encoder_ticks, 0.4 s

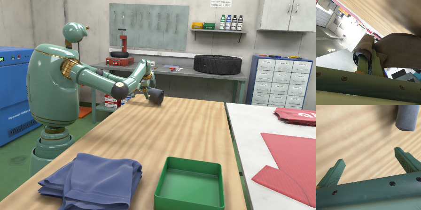R joints 75 53 -48 107 106 -99 -55, 582 -239 160, 40 33 -86, 65 56 52, 110. L joints 77 21 -79 74 87 -7 -172, 690 -50 102, 57 -79 -20, 69 60 -42, 4. Torso joints 231. Base. Camera -96 -1660 525, 44 85 -28, 89 -45 5
2904,2650,1505,3262,3253,926,1418,110,2923,2282,1148,2889,3034,1966,93,4,231,0,0,2048

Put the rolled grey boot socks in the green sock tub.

2906,2650,1505,3262,3255,925,1419,110,3018,2294,990,2890,2950,2074,70,0,231,0,0,2048
